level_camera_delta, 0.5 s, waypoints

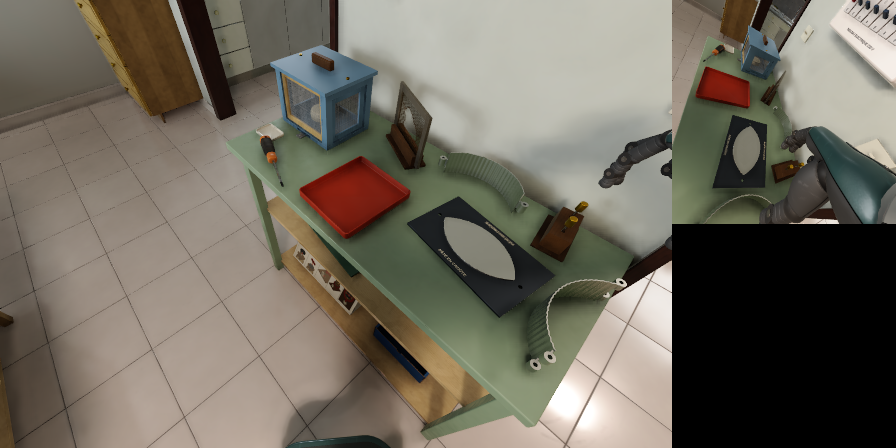R 369 264 244, 0 100 0, -10 0 99, 87, tips 15 -5 124, 23 95 126, 6 99 125, -10 40 67, -22 39 59. Base. Camera 563, 0 77 63, 100 0 0

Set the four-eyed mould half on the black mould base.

R520590500501470500454t500526500i500478500m500476500r500500500l500500500
